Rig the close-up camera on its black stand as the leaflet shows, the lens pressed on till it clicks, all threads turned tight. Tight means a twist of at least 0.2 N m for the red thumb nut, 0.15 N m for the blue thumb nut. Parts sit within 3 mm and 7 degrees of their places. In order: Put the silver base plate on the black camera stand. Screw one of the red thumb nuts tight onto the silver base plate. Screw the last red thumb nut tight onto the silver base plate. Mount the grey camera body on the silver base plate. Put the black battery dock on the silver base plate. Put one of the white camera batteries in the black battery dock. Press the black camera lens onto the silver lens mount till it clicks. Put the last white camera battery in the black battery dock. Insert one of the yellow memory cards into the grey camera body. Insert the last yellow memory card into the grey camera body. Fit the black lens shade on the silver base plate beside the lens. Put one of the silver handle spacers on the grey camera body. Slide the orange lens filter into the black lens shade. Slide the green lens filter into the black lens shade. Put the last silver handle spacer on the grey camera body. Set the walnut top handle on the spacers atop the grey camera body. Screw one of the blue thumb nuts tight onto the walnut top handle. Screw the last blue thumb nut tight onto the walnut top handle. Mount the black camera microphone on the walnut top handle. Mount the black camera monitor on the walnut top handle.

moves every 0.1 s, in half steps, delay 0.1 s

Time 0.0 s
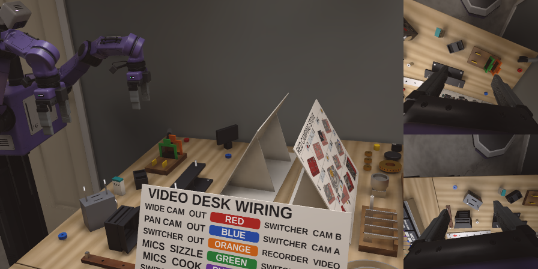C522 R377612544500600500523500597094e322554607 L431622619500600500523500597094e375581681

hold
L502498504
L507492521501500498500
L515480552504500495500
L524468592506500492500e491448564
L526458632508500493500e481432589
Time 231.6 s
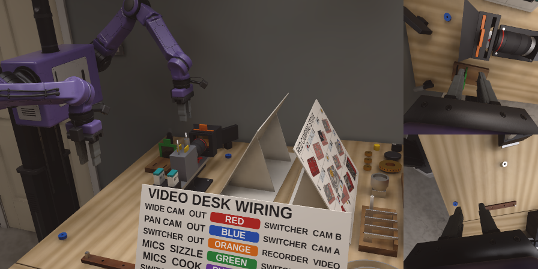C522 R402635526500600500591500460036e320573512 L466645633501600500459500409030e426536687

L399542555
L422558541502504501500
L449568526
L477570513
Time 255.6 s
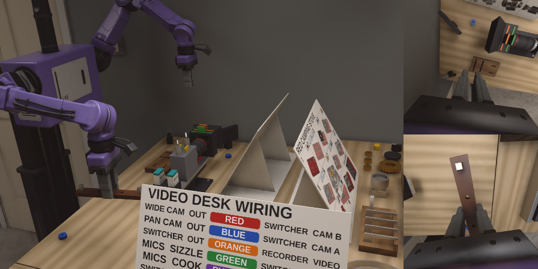C522 R424642493500600500479500402027e345571514 L476617655500600500462500408015e419530708

R563482625502442501500
R561484626502442501500
R563484628502442501500
R564484626501442498500
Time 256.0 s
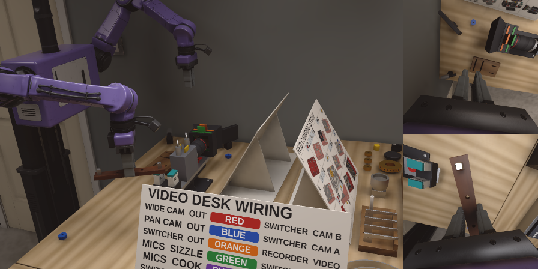C522 R437638516499600499516499401027e357566519 L476617655500600500462500408015e419530708

R564484626501442498500
R564486626501442498500
R564486626500442500500
R564486626500444500500
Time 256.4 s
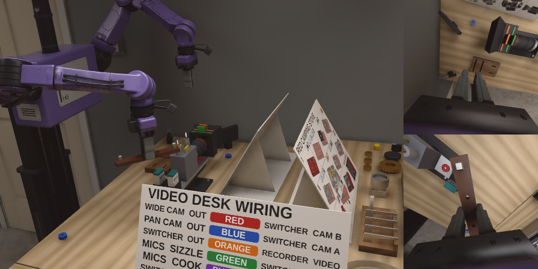C522 R448635537499600499548500412027e368564527 L476617655500600500462500408015e419530708

R563484625500444500500
R563484625501444498500
R561484626503442500500
R559488622501444498500
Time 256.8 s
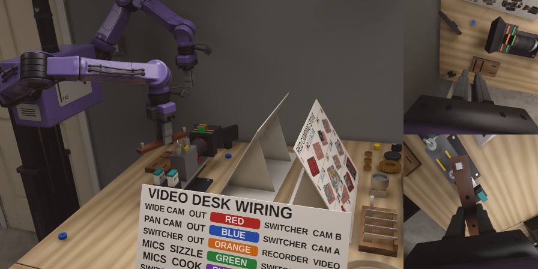C522 R457633555499600499571500430027e378563535 L476617655500600500462500408015e419530708

R556496610501450498500
R546510591500458500500
R530526559500472500500
R514538528
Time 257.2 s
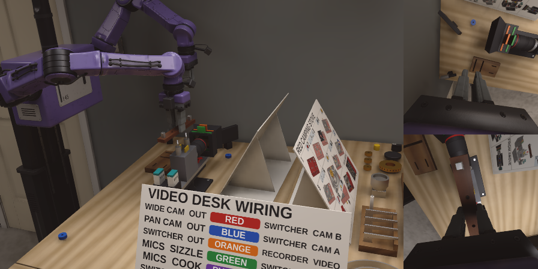C522 R467632574499600499589500454027e388565548 L476617655500600500462500408015e419530708

R504532505
R498518499501500498500
hold
hold
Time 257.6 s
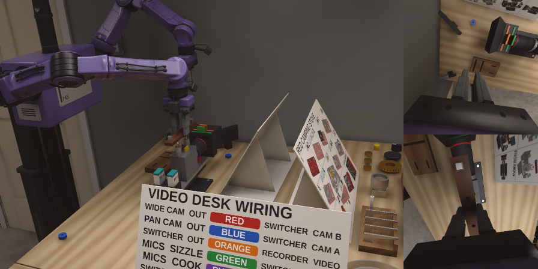C522 R469638577499600499592500460027e391568551 L476617655500600500462500408015e419530708

hold
hold
R500502500
R499506502501498498500
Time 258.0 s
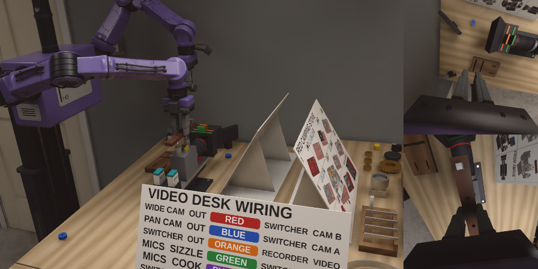C522 R469637577500600499591500460027e391568551 L476617655500600500462500408015e419530708

R499512502
R499514502
R500514500
R500512500
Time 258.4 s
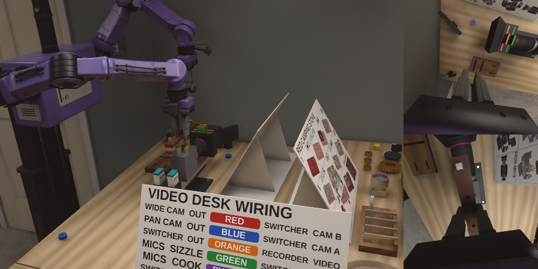C522 R469639578500600500592500460027e391569550 L476617655500600500462500408015e419530708

R498508499
hold
hold
hold
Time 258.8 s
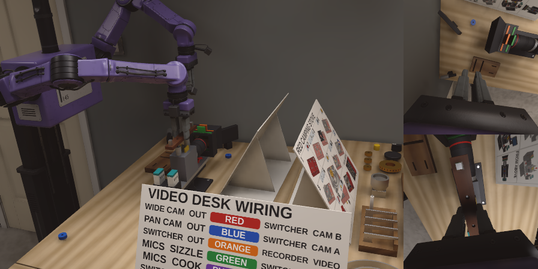C522 R469641577500600500592500460027e391570550 L476617655500600500462500408015e419530708

R499510502
R499520502
R499526502
R500524500
R500516500
